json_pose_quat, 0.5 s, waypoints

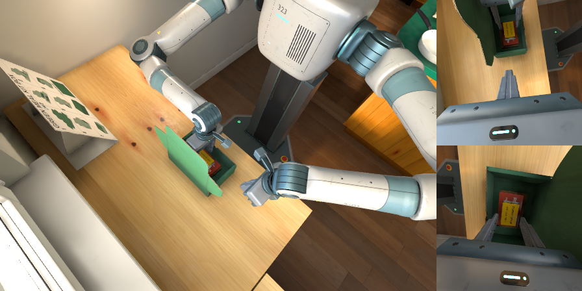R 506 -7 86, 0 -1 -100, 100 -3 0, 61. L 532 203 201, -1 -34 -94, -100 3 0, 0. Base. Camera 832 271 983, -39 -26 -88, -68 73 9
{"right": {"position": [0.506, -0.007, 0.086], "rotation": [0.003, 0.719, 0.695, -0.001], "gripper": 0.061}, "left": {"position": [0.532, 0.203, 0.201], "rotation": [0.126, 0.686, -0.706, 0.120], "gripper": 0.000}, "base": [0.000, 0.000, 0.000]}

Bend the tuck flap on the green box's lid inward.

{"right": {"position": [0.500, -0.119, 0.138], "rotation": [-0.023, 0.719, 0.695, 0.006], "gripper": 0.056}, "left": {"position": [0.554, 0.173, 0.256], "rotation": [0.125, 0.686, -0.706, 0.120]}}
